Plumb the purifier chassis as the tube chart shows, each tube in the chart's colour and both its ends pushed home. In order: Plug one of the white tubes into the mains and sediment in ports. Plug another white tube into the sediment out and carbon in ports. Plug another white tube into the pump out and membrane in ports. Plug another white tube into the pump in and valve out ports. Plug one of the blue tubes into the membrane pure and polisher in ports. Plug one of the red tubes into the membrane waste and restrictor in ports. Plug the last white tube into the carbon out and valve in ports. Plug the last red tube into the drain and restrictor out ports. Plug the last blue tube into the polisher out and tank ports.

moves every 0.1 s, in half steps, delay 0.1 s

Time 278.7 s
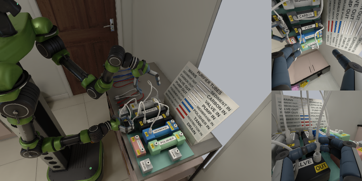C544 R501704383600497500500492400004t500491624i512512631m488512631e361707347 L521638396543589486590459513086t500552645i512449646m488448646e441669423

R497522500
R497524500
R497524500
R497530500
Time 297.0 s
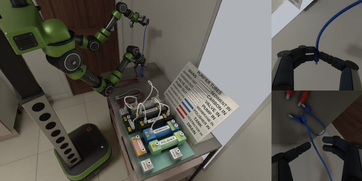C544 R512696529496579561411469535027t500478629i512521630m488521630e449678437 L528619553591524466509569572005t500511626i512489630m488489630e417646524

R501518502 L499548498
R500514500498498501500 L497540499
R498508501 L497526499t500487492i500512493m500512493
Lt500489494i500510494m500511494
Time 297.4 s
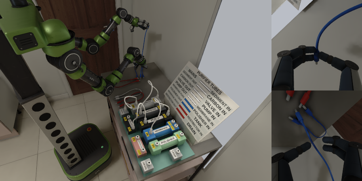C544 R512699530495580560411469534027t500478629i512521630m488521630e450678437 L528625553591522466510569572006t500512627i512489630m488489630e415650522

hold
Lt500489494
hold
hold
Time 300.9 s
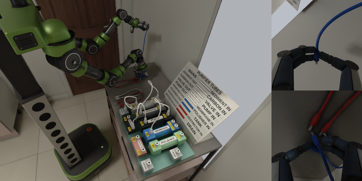C544 R514722520492599514414486549020t500481629i512518630m488518630e455669449 L528626553591522466510569572006t500512627i512489630m488489631e414650522

Rt500505500i500495500m500495500
R497500497t500505500i500495500m500495500
Rt500505500i500495500m500495500
Rt500500501i500499500m500495500
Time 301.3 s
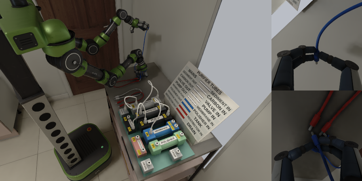C544 R514722520492599514414486549010t500486629i512513631m488513630e455669449 L528626553591522466510569572006t500512627i512489630m488489631e414650522

Rt500499500m500495500
R499498498i500500499m500495500
Rm500495500
Rt500507497i500495498m500497498
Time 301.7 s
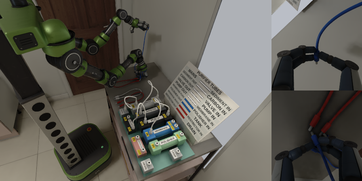C544 R514722520492599514414486549007t500486630i512513631m488507631e455669449 L528626553591522466510569572006t500512627i512489630m488489631e414651522

Rt500512492i500491495m500494495
Rt500516489i500487493m500492493
Rt500513491m500493495
hold
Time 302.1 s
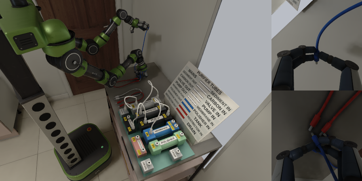C544 R514722520492599514414486549000t500491627i512513630m488501626e455669449 L528626553591522466510569572006t500512627i512489630m488489631e414651522

Rt500512492i500486493m500496498
hold
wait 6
R497488499t500518485i500481489m500492494 L487506494491498499500t500486490i500513492m500513492
R497474499t500521483i500479487m500490493 L473518489480498497500t500485490i500514492m500514492
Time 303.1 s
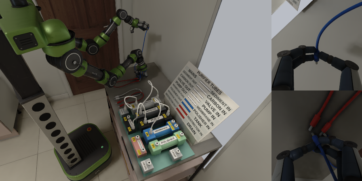C544 R514721520492599514414486549000t500491627i512513630m488499626e455669449 L528626553591522466510569571006t500512627i512489630m488489631e414651522

R497454499i500478487m500490493 L450536480464496496500
R497436499 L428550473449496493500
R499416498508498497500 L411560464438496493500
R499402496515494495500i500476486 L399566456431494491500t500484489i500515491m500515491
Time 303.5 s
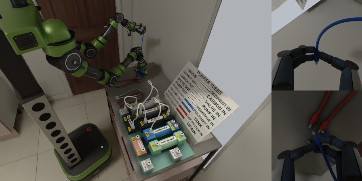C544 R514715520492599514414486549000t500493626i512514631m488498625e455669449 L521632550593513465511581557005t500512627i512489630m488489631e409657521

R498396494524492489500 L394568449429494492500t500482487i500516490m500517489
R494394496531490487500 L394570442427492492500t500480485i500518488m500519488
R492394496536488483500 L395568438428492494500t500479484i500519487m500520487
R490394497537486480500 L395566434430492493500t500480484
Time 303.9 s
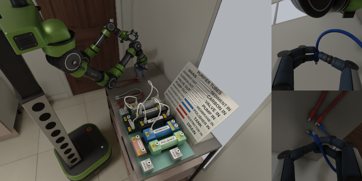C544 R514697520497596529411484542000t500493626i512514631m488498625e453672445 L503644542595493468513597519005t500511626i512489630m488488630e389676512

R489396498537486478500 L396564429430490493500
R488396496537488478500 L395562427430490495500
R486396497539488478500 L396558425430488495500
R486396497539488478500 L398556422432486495500
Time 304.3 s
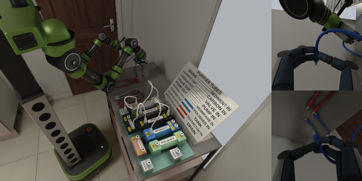C544 R513683520504589545407487534000t500493626i512514631m488498625e451675441 L489652533596482477515598487004t500510624i512489630m488488631e375685503

R486398497539488478500 L398554418433482497500t500482488
R484398497537486478500 L397554416433480497500
R483398495536488476500 L398550418432482499500
R483398495536488476500 L397548420429486502500t500485491i500517489m500519488
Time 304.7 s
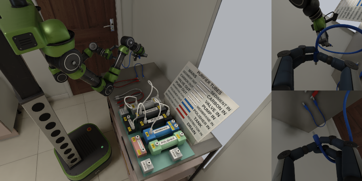C544 R511665520512575565403494525000t500493626i512514631m488498625e449679437 L471662519597475498521584450003t500509624i512489631m488488632e348691482

R482398496538488476500 L398544424426490507500t500488494i500515491m500516490
R482398496536488476500 L399544426425494510500i500514491
R482402496535488479500 L400540430424496513500t500487492i500515490m500517489
R483406495533488480500 L403536431422498513500t500487493i500515491m500516490
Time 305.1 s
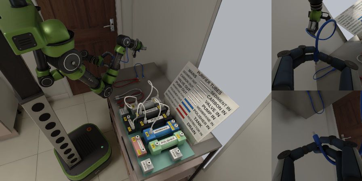C544 R508649520516560579402502518000t500493626i512514631m488498625e448680434 L456669508598482512520559422004t500510625i512489631m488488632e328688468

R485416495531490480500 L409532435424498513500
R487426494527492482500 L417528441428500513500
R488438496522494486500 L429524449436500512500
R490448497519494489500 L441518460446500511500
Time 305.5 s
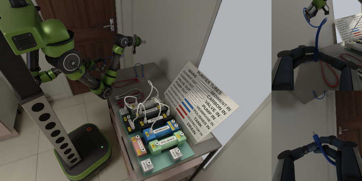C544 R506636520517545587401510514000t500493626i512514631m488498625e447681432 L442674499598495517518525405004t500510625i512489631m488488632e313681458

R493460498514496493500 L457514469458500509500
R495470498512496493500 L468510477470500506500
R495482498 L482506485
hold
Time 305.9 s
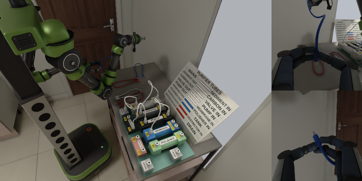C544 R506631520516538591402513513000t500493626i512514631m488498625e447681432 L436676495598503518518507402004t500510625i512489631m488488632e307677454

hold
L497500497
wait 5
L499500498
hold
hold
hold
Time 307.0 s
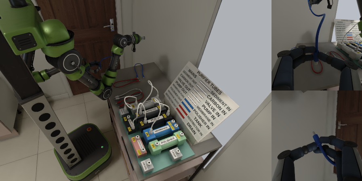C544 R505630520516538591402513512000t500493626i512514631m488498625e447681432 L436677494598503518518506402004t500510625i512489631m488488632e306676454

hold
hold
L499498498
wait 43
B498496500
B496490500
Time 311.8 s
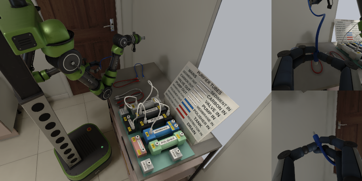C544 R505630520516538591402513512000t500493626i512514632m488497625e447681431 L436677494598503518518506402004t500510625i512489631m488488632e306677453

B493483501
L501498491 B491476501
R503498490 B488469501
B485464500
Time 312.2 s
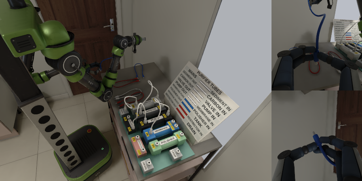C544 R508630513516538591402513512000t500493626i512514632m488497625e451681422 L439677487598503518518506402004t500510625i512489631m488488632e309676444

B482458501
B481453501
B479448501
B477444501
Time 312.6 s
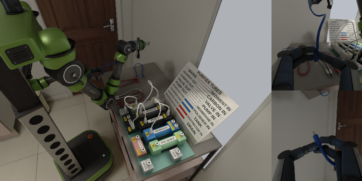C544 R514630494516538591402513512000t500493626i512514632m488497625e458681402 L445677468598503518518506402004t500510625i512489631m488488632e316676424

B476440502
B475437502
B473435501
B472433501
